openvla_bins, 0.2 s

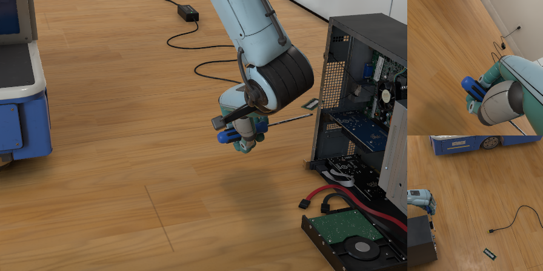R 76 17 1047, 16 71 68, -42 -58 70, 0, tips 19 54 145, 25 65 149, 5 59 148, -16 62 146, -33 73 129. Camera 573, 3 -88 -47

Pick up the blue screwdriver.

126 127 128 118 133 133 0 128 128 128 128 128 128 128 128 128 128 128 128 128 129 129
